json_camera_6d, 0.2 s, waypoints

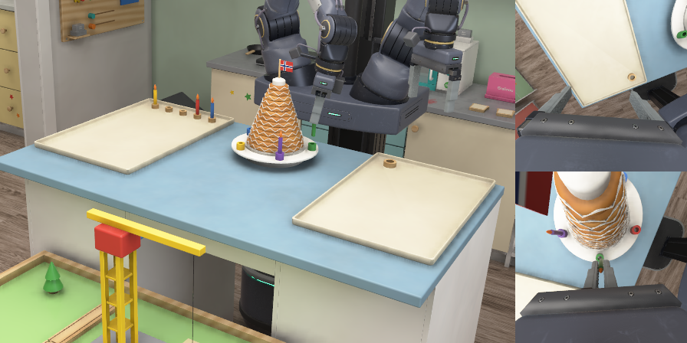R 142 -133 1860, -21 89 41, 18 -38 91, 9. L 387 -162 1690, -5 92 39, -49 -36 79, 110. Base. Camera 704, 5 -92 -39
{"right": {"position": [0.142, -0.133, 1.860], "rotation": [-0.961, -0.265, 0.076, 0.176, -0.378, 0.909], "gripper": 0.009}, "left": {"position": [0.387, -0.162, 1.690], "rotation": [-0.868, 0.153, -0.472, -0.494, -0.357, 0.793], "gripper": 0.110}, "base": [0.000, 0.000, 0.000]}

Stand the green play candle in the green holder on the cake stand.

{"right": {"position": [0.140, -0.126, 1.859], "rotation": [-0.961, -0.264, 0.076, 0.175, -0.375, 0.910], "gripper": 0.006}, "left": {"position": [0.388, -0.162, 1.690], "rotation": [-0.868, 0.153, -0.472, -0.494, -0.357, 0.793], "gripper": 0.110}, "base": [0.000, 0.000, 0.000]}
